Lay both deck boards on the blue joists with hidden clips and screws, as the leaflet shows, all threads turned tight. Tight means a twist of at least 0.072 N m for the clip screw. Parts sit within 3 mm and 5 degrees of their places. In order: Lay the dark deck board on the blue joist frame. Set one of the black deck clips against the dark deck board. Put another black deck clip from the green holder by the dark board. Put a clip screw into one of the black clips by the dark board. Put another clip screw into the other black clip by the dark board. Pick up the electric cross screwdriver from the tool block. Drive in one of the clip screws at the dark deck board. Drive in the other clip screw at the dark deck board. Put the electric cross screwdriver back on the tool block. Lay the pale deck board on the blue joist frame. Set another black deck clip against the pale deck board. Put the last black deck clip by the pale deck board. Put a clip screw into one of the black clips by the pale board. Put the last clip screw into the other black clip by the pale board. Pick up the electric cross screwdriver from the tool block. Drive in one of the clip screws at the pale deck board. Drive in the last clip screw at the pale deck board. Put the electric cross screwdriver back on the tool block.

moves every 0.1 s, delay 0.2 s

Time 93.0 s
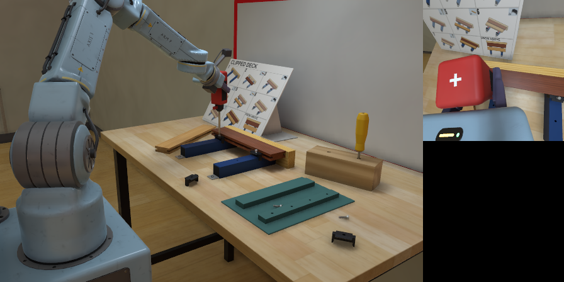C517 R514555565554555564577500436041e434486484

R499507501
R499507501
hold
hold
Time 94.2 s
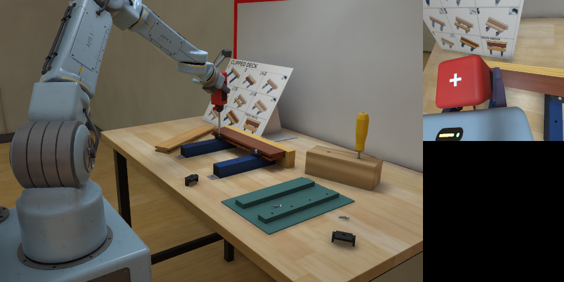C517 R514555565554555564577500436041e434487485

R500506500
hold
hold
R500504500500501502500
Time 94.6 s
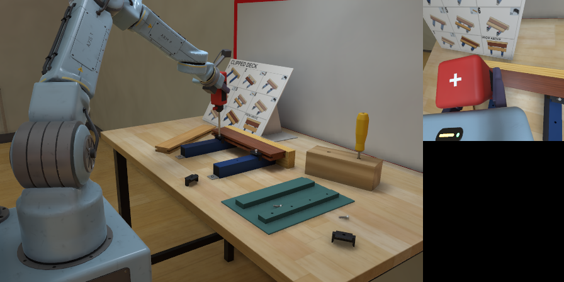C517 R513555565553555564578499437041e434487485

R500502501500500502500
R500499501500499501500
R499496501500498501500
R499492500
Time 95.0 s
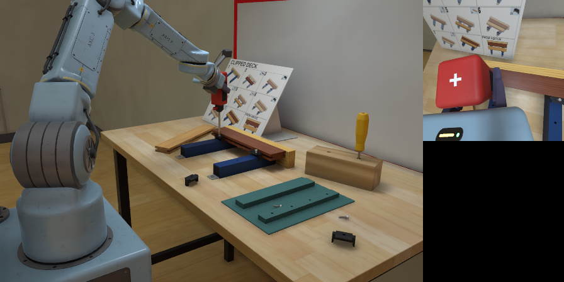C517 R514555565552556565578500437041e435486484

R500489499
hold
hold
hold
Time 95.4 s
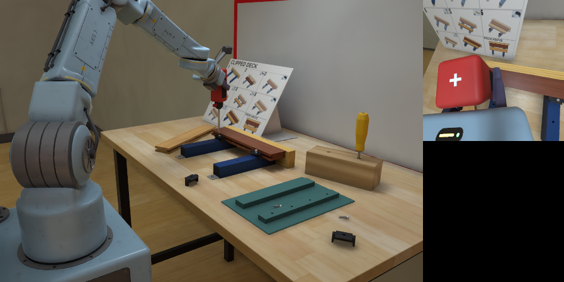C517 R513552565551556566579501439041e437484482

hold
R503499494
R507498485
R514496472
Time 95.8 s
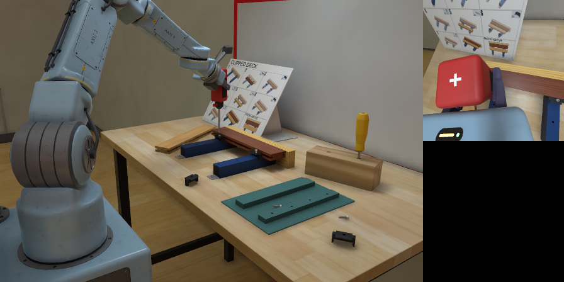C517 R514553565551556566579501439041e438484481

R520494462
R524493455
R526494452
R526494453
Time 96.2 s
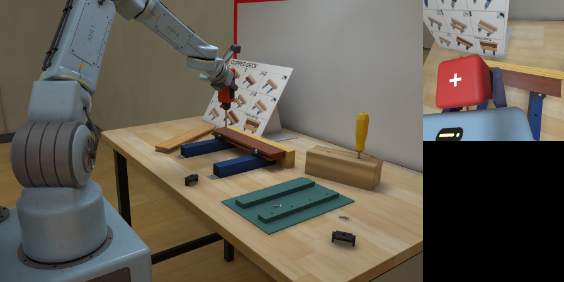C517 R520551552550556566579501439041e438480478

R522495459
R516496470
R510497481
R504499492
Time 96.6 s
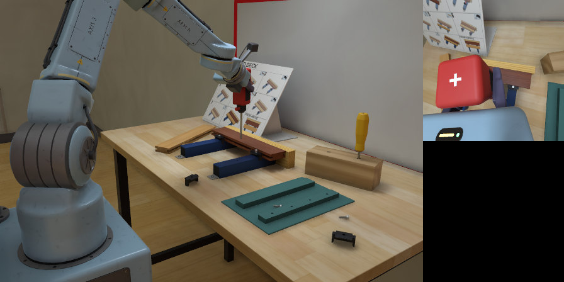C517 R530549533550556566579501439041e443474471

hold
hold
hold
R505500495
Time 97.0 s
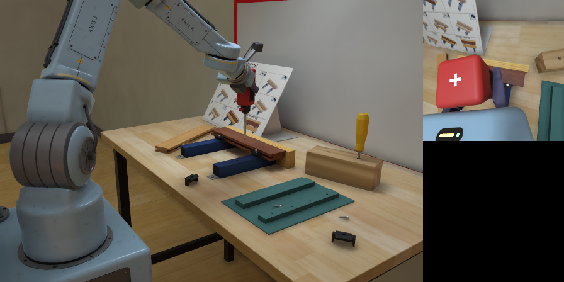C517 R532548530550556566579501439041e445473469

R511501491
R516503487
R517504486
R513506489
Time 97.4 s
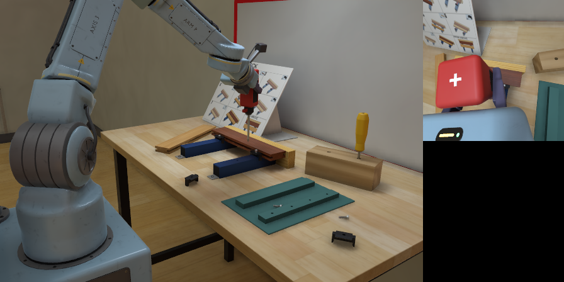C517 R535549527550556566579501439041e447473469

R507507494
R502507498
R500506499
R499505500
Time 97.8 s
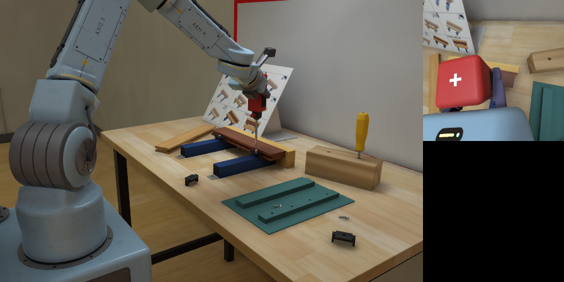C517 R540552523550556566579501439041e451475469

R499505501
R500505500
R500505500
hold
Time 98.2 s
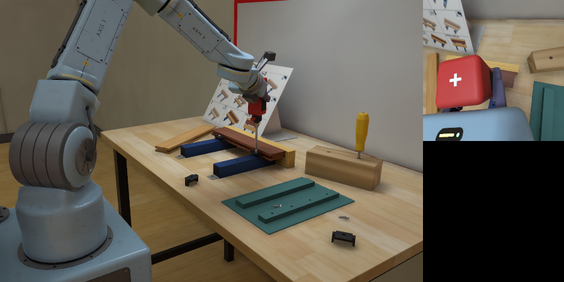C517 R540554523551556565579500439041e451476471

R499504501
hold
hold
hold
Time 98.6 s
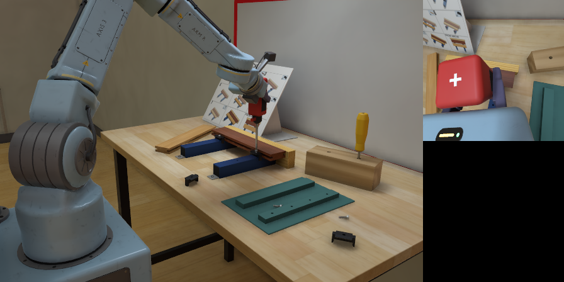C517 R540554523551556566579501439041e452476471

R499505501
hold
hold
hold
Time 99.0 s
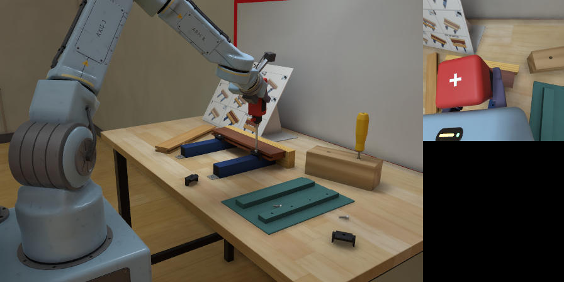C517 R540554523551556566579500439041e452477471

hold
R499505501
hold
hold
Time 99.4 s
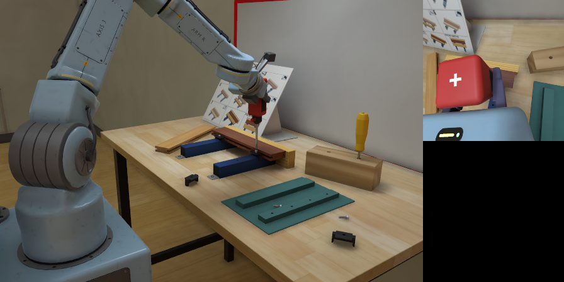C517 R540554523551556566579500439041e451477471

R500506501
hold
hold
hold
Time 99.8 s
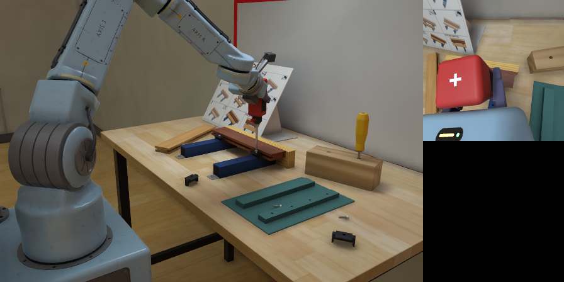C517 R540555523551556566579501439041e452477471

R499506502
hold
hold
R499506501
